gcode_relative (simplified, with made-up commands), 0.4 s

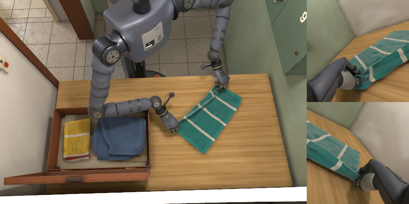R 452 -122 29, 23 5 -97, 97 2 23, 0, tips 15 42 124, 21 53 126, 4 49 126, -13 47 122, -27 49 109. L 445 246 29, 22 -24 -95, -97 -1 -22, 0, tips 15 -42 124, 22 -55 127, 6 -52 125, -13 -50 122, -28 -52 110. Base. Camera 662 -431 1402, -28 21 -94, 65 76 -2

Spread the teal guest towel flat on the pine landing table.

T2 G91 G1 X-6.8 Y-0.1 Z2.1 A0.0 B0.0 C0.0 S48.9
T2 M100 (thumb) -2.3 41.5 9.1
T2 M100 (index) 0.2 -30.3 2.5
T2 M100 (middle) -0.8 -22.3 1.8
T2 M100 (ring) 0.9 -15.7 -1.4
T2 M100 (little) 2.2 -17.7 -1.4
